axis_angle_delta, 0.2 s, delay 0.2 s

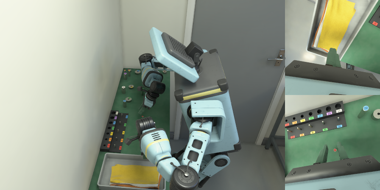R 363 -87 106, 49 2 -87, 1 -100 -1, 31. L 304 309 152, 0 0 -100, 17 -99 0, 0. Base. Camera 244 1122 1148, 7 -79 -60, -100 -9 0

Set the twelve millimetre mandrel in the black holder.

right position: -1.1 -0.2 -3.7; rotation: 0.00 0.00 1.00 0.5; gripper: 3.1
left position: 0.0 0.0 0.0
